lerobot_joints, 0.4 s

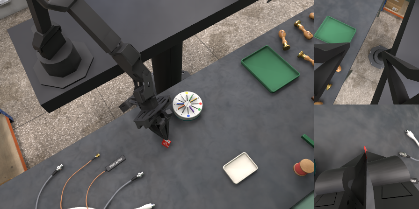R joints 30 21 121 97 -24 68, 498 -315 834, 66 -9 -74, 41 -78 47, 1. L joints 39 -11 127 34 36 118, 308 181 974, 19 -58 -79, -97 -22 -7, 66. Camera 729 -428 1538, -42 19 -89, 53 85 -7
{"right_j1.pos": 29.8, "right_j2.pos": 20.8, "right_j3.pos": 120.6, "right_j4.pos": 96.7, "right_j5.pos": -24.4, "right_j6.pos": 68.4, "right_grip.pos": 1, "left_j1.pos": 39.1, "left_j2.pos": -11.1, "left_j3.pos": 127.0, "left_j4.pos": 34.2, "left_j5.pos": 36.3, "left_j6.pos": 117.5, "left_grip.pos": 100}

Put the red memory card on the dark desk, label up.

{"right_j1.pos": 29.8, "right_j2.pos": 22.1, "right_j3.pos": 120.8, "right_j4.pos": 93.7, "right_j5.pos": -24.4, "right_j6.pos": 72.1, "right_grip.pos": 24, "left_j1.pos": 39.1, "left_j2.pos": -11.1, "left_j3.pos": 127.0, "left_j4.pos": 34.2, "left_j5.pos": 36.3, "left_j6.pos": 117.5, "left_grip.pos": 100}
